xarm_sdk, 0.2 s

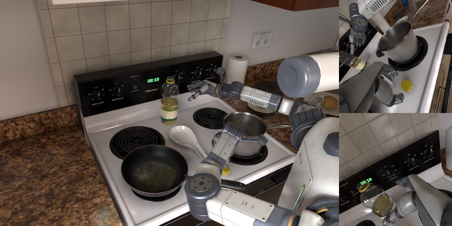R 468 -561 1080, 86 21 -47, 24 -97 0, 96, tips 15 -12 123, 21 106 124, 4 106 125, -13 107 122, -28 104 102. L 262 -279 982, 0 0 -100, -14 99 0, 52, tips 15 -14 124, 24 -80 125, 6 -81 125, -10 -40 66, -21 -39 60. Camera 283 492 1664, 21 -81 -55, -96 -28 4
right.set_servo_cartesian([468.1, -561.4, 1080.2, 179.5, -61.8, 14.3])
right.set_gripper_position(850)
right.move_thumb(15.0, -12.1, 123.1)
right.move_index(21.1, 105.7, 124.2)
right.move_middle(3.9, 106.4, 125.3)
right.move_ring(-12.5, 106.7, 121.6)
right.move_little(-28.1, 104.4, 102.2)
left.set_servo_cartesian([262.0, -278.9, 982.5, 179.8, 0.2, -171.7])
left.set_gripper_position(457)
left.move_thumb(15.0, -13.8, 124.0)
left.move_index(23.5, -80.3, 125.2)
left.move_middle(6.2, -80.6, 125.3)
left.move_ring(-9.7, -40.5, 66.1)
left.move_little(-21.3, -38.8, 59.7)

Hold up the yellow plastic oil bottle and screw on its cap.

right.set_servo_cartesian([468.1, -561.5, 1080.3, 179.5, -61.7, 14.4])
right.move_thumb(14.9, -12.0, 123.1)
right.move_index(21.1, 105.6, 124.2)
right.move_ring(-12.6, 106.7, 121.6)
left.set_servo_cartesian([262.4, -278.7, 982.7, 179.8, 0.3, -171.6])
left.move_thumb(15.2, -13.6, 124.0)
left.move_index(23.3, -80.2, 124.9)
left.move_middle(6.1, -80.5, 124.9)
left.move_ring(-9.7, -40.5, 66.2)
left.move_little(-20.9, -38.8, 59.0)
